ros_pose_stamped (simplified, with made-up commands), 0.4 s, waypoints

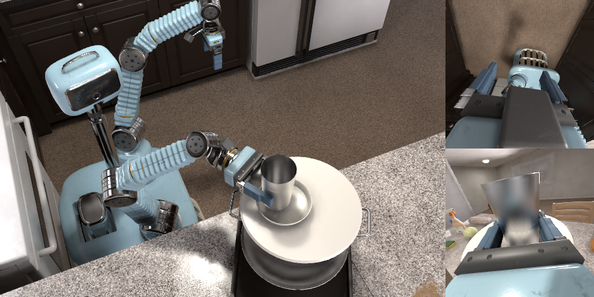R 315 -536 1228, 51 -86 4, -86 -51 1, 71. L 425 202 960, 0 0 -100, 0 -100 0, 94. Camera -6 -1071 2223, 20 56 -81, 93 -37 -3
right_pose: {position: {x: 0.3148, y: -0.5364, z: 1.2284}, orientation: {x: 0.603, y: -0.342, z: 0.626, w: 0.359}}
right_gripper: {position: 0.0711}
left_pose: {position: {x: 0.4248, y: 0.2020, z: 0.9602}, orientation: {x: -1.000, y: 0.000, z: 0.001, w: 0.001}}
left_gripper: {position: 0.0940}

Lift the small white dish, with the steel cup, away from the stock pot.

right_pose: {position: {x: 0.2910, y: -0.4875, z: 1.2287}, orientation: {x: 0.603, y: -0.342, z: 0.625, w: 0.359}}
right_gripper: {position: 0.0680}
left_pose: {position: {x: 0.4247, y: 0.2022, z: 0.9602}, orientation: {x: -1.000, y: 0.000, z: 0.000, w: 0.000}}
